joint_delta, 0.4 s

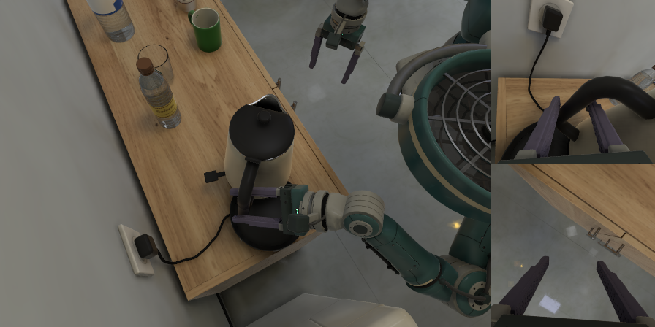R joints 91 11 -71 82 -90 104 -2, 349 -8 97, -1 10 -100, 96 -28 -4, 80. L joints 5 69 14 114 -130 57 63, 452 404 150, 89 10 -45, 35 -78 51, 43. Torso joints 424. Camera 388 533 726, 12 -35 -93, -95 -31 -1

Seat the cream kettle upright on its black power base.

R500498499496498498498500 L325404761588427637540491
